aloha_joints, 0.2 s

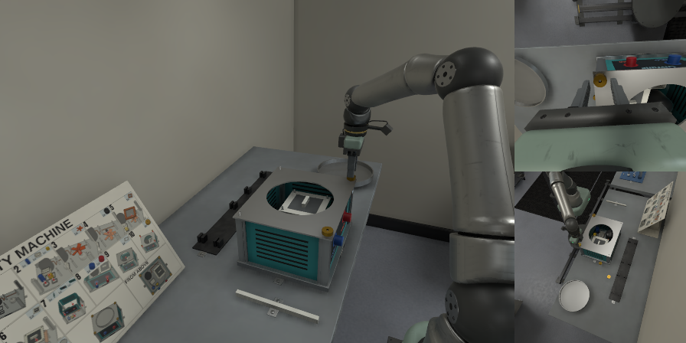R joints 74 31 23 86 -13 66 129, 342 -473 210, 0 0 -100, -6 100 0, 38. Torso joints 510. Base. Camera 186 468 671, 41 -80 -44, -90 -44 -5
[1.286, 0.544, 0.408, 1.498, -0.225, 1.146, 2.245, 0.35, 0.510, 0.000, 0.000, 0.000]

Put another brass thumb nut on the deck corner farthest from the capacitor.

[1.291, 0.544, 0.422, 1.484, -0.238, 1.169, 2.159, 0.39, 0.510, 0.000, 0.000, 0.000]
